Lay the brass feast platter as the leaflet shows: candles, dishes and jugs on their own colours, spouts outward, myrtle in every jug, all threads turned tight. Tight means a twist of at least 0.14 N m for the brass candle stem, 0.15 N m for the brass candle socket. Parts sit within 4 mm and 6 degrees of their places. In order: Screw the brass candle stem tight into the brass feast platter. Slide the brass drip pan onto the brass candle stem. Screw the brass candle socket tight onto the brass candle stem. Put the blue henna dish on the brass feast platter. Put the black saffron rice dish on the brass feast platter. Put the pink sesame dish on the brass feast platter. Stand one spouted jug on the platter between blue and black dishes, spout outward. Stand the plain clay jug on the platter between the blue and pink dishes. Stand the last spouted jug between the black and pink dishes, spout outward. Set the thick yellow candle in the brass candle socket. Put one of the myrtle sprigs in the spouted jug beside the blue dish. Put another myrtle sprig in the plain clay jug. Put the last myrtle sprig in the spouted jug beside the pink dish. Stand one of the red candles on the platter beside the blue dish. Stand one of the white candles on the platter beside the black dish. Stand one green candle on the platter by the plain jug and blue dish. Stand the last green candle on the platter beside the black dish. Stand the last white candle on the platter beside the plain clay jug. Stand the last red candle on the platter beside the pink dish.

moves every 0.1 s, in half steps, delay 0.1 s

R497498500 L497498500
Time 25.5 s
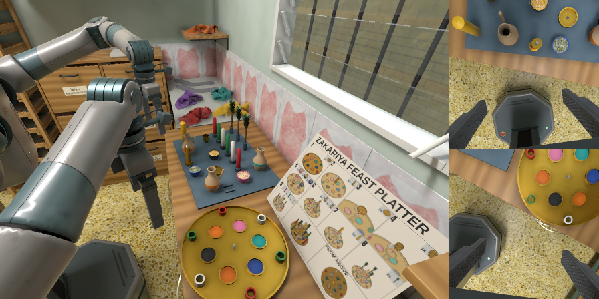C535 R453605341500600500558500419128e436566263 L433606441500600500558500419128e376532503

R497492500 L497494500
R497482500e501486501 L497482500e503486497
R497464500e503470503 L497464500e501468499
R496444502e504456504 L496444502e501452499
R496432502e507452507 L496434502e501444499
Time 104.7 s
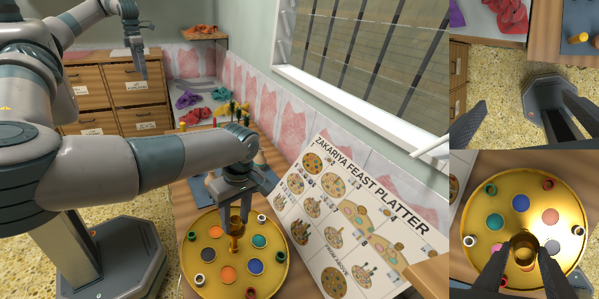C535 R506631344500600500427500431047e441540294 L401581521500600500551500414128e347511587

R497498500500354500500
R497498500500354500500
R497498500500360500500
R496496502500398500500
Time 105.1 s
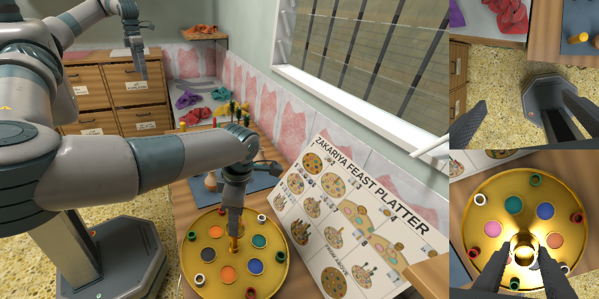C535 R506631344500600500498500400047e441540294 L401581521500600500551500414128e347511587

R497496503500442500500
hold
hold
R497498500
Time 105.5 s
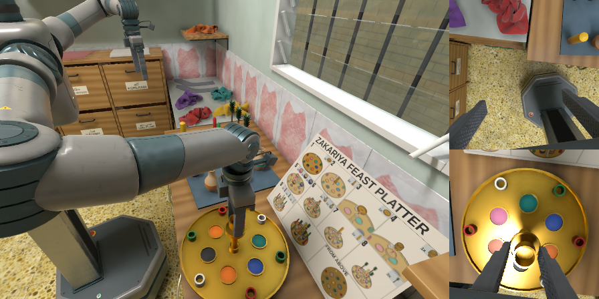C535 R506631345500600500523500403047e441540294 L401581521500600500551500414128e347511587

hold
R497498500500500500482
R497498500500502500500
R497498503500528500500
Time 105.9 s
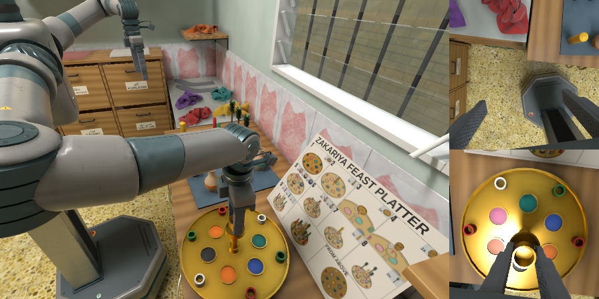C535 R507631344500600500523500403035e441540294 L401581521500600500551500414128e347511587

R496498502500570500500
R496498502500608500494
R496498502500632500500
R496498502500642500500
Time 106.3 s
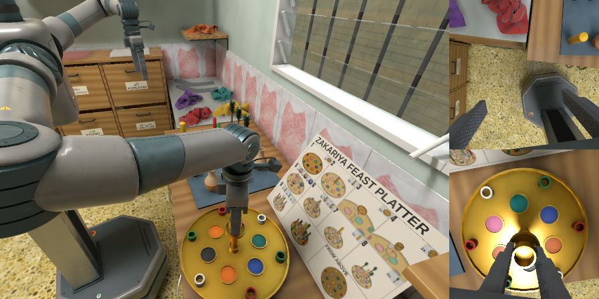C535 R506631344500600500486500401035e441540294 L401581521500600500551500414128e347511587

R496498502500646500500
R496498502500646500500
R496498502500646500500
R496498502500646500500
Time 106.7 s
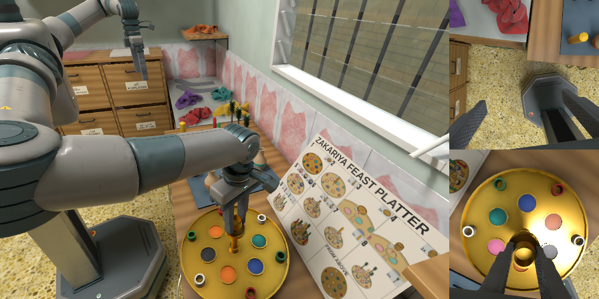C535 R507631344500600500414500449035e441540294 L401581521500600500551500414128e347511587

R496498502500646500500
R496498502500646500500
R496498502500646500500
R496498502500648500500
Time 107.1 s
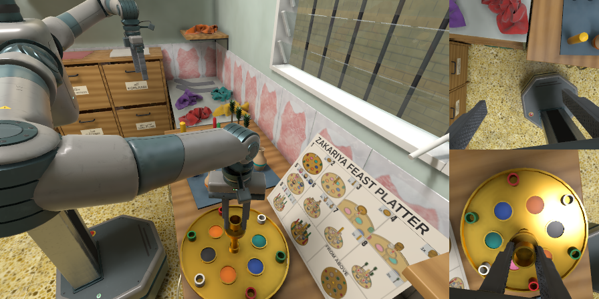C535 R507631344500600500403500526035e441539294 L401581521500600500551500414128e347511587

R496498502500648500500
R496498502500646500500
R496498502500646500500
R496498502500646500500
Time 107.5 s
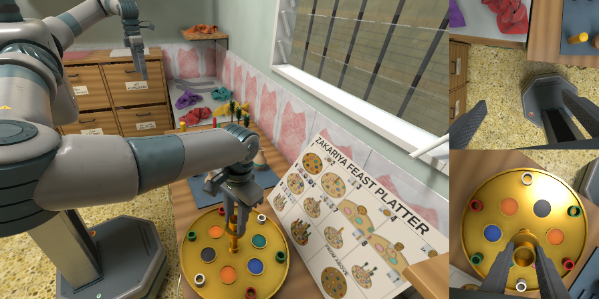C535 R507631344500600500452500588035e441539294 L401581521500600500551500414128e347511587

R496498502500646500500
R496498502500646500500
R496498502500646500500
R496498502500646500500
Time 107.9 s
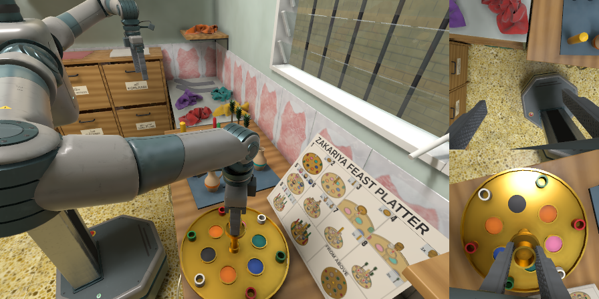C535 R507631344500600500529500596035e441540294 L401581521500600500551500414128e347511587

R496498502500646500500
R496498502500648500500
R496498502500648500500
R496498502500646500500
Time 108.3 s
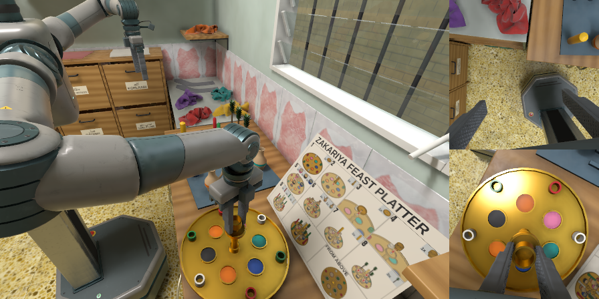C535 R507631344500600500589500545035e441540294 L401581521500600500551500414128e347511587

R496498502500646500500
R496498502500622500500
R497498503500580500500
hold
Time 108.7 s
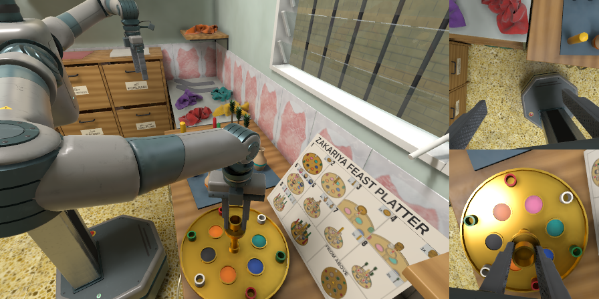C535 R507631344500600500598500482035e441540295 L401581521500600500551500414128e347511587

hold
hold
hold
R496498502500498500512
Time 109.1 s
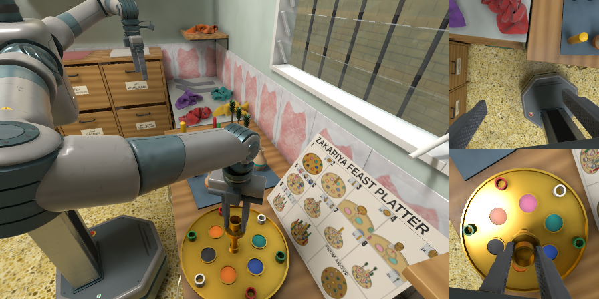C535 R507631344500600500596500472035e442540295 L401581521500600500551500414128e347511587

R496498502500488500500
R497498500500452500500
R499496499500410500500
R499496499500376500500
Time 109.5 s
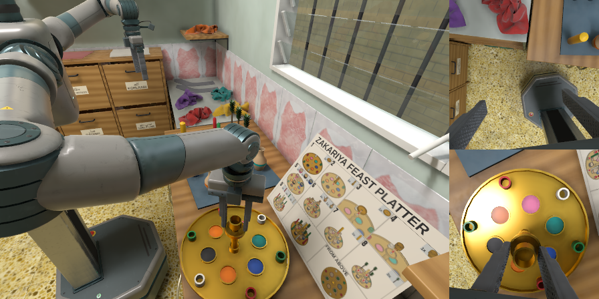C535 R506631345500600500600500491047e442540295 L401581521500600500551500414128e347511587

R497496500500360500500
R497498500501356499500
R496498502501354499500
R497498500501354499500
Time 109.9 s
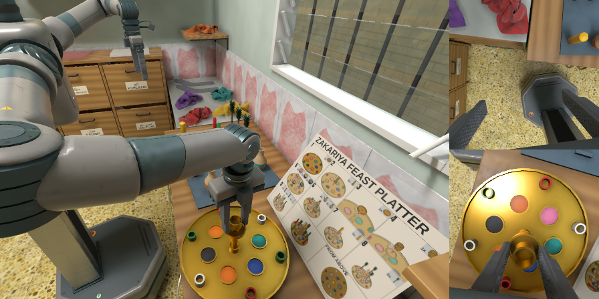C535 R506631344500600500577500563047e441540295 L401581521500600500551500414128e347511587

R497496500500354500500
R497496500500354500500
R497498500500354500500
R499498501500354500500
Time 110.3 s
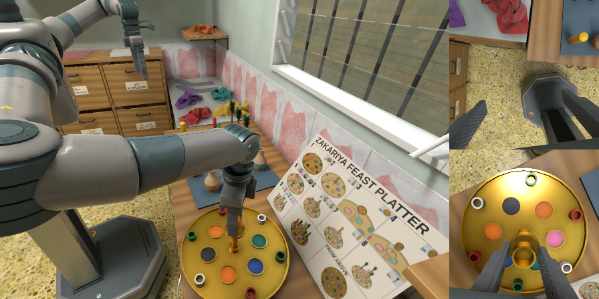C535 R506631344500600500518500598047e441540295 L401581521500600500551500414128e347511587

R499498501500354500500
R496498502501354499500
R496498502501354499500
R497496500501354499500
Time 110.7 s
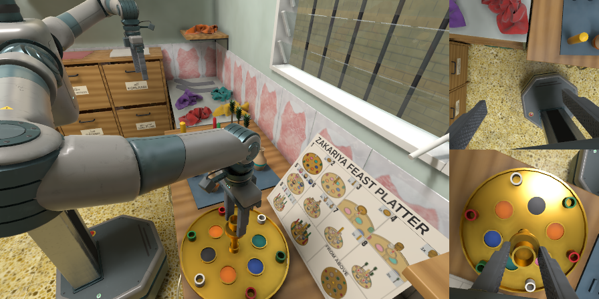C535 R506631345500600500434500575047e441539294 L401581521500600500551500414128e347511587

R497496500500354500500
R497496500500354500500
R497498500500354500500
R497498500500354500500
